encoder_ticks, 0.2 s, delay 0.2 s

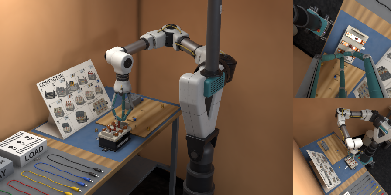R joints 102 25 -100 106 -84 82 -104, 425 13 942, 0 1 -100, 100 6 0, 5, tips 0 -4 198, 11 5 199, -8 5 199. Torso joints 337. Base. Camera -693 1412 1886, 52 -74 -42, -81 -58 2
3207,2337,916,3255,1097,2984,867,5,0,-4,198,11,5,199,-8,5,199,337,0,0,2048

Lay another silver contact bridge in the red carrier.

3204,2338,914,3256,1091,2985,835,4,0,7,193,-6,-4,191,9,-5,191,337,0,0,2048
